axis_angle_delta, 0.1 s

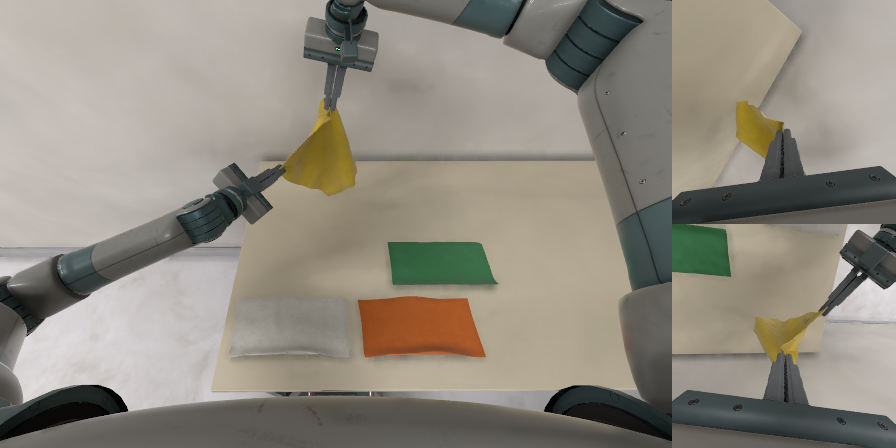R 720 15 1195, 25 15 -96, 6 98 17, 2. L 658 152 1040, 85 -40 -33, 52 63 58, 2. Base. Head 0 55. Camera 129 2 1560, 57 0 -82, 0 -100 0

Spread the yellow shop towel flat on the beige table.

right position: 0.3 -0.2 -0.9; rotation: 0.86 -0.25 -0.44 5.7; gripper: 0.0
left position: 1.6 2.4 1.4; rotation: 0.78 0.49 -0.39 11.5; gripper: 0.0
base: 0.0 0.0 0.0
